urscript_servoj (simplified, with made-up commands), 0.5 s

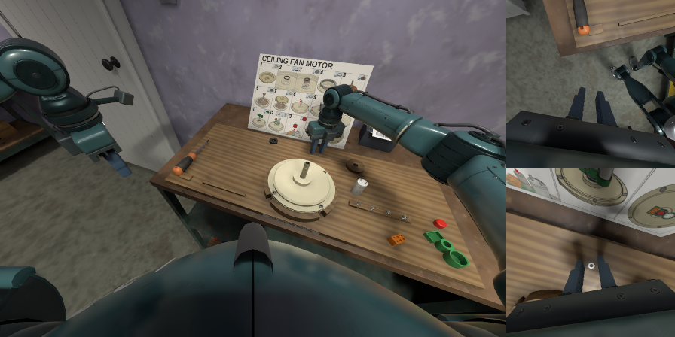R joints 76 31 -79 60 78 -88 20, 591 -245 28, 0 1 -100, 15 -99 -1, 25. L joints 123 70 -114 121 103 -91 3, 371 303 174, 1 0 -100, -71 -71 0, 20. Torso joints 388. Base. Head 0 48. Camera 108 0 464, 67 0 -74, 0 -100 0
right: servoj([1.3337, 0.5395, -1.3733, 1.0507, 1.3660, -1.5335, 0.3421])
right: rq_move(197)
left: servoj([2.1469, 1.2288, -1.9857, 2.1121, 1.7939, -1.5852, 0.0592])
left: rq_move(208)
set_torso([0.388])
set_base([0.000, 0.000, 0.0000])
set_head([-0.0005, 0.8393])

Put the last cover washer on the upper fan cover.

right: servoj([1.3287, 0.5407, -1.3706, 1.0496, 1.3669, -1.5257, 0.3397])
right: rq_move(255)
left: servoj([2.1462, 1.2291, -1.9860, 2.1104, 1.7938, -1.5849, 0.0572])
set_base([0.000, 0.000, -0.0005])
set_head([-0.0019, 0.8374])
